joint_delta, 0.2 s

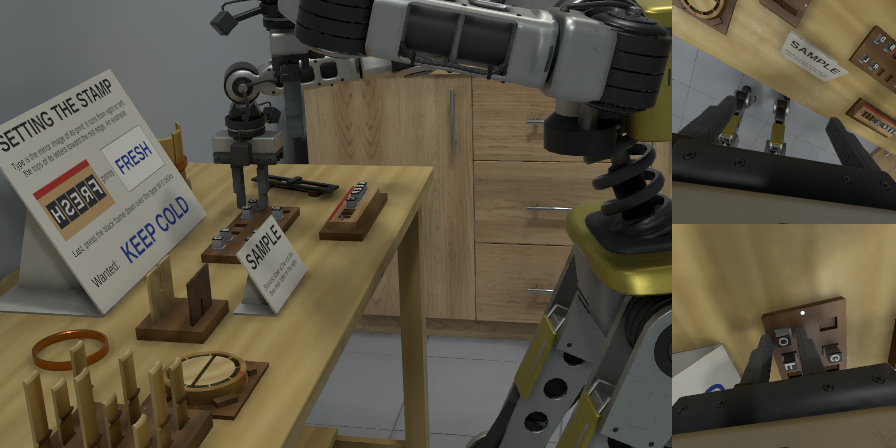R joints 50 55 -51 64 -111 84 -71, 483 -464 813, 0 0 -100, -96 29 0, 29. L joints 103 1 -87 83 -77 95 -98, 397 -74 1058, 0 0 -100, 0 -100 0, 110. Torso joints 414. Base. Camera 384 1370 1427, -2 -94 -34, -100 4 -6

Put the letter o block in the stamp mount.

R500500500500500500500474 B500500500
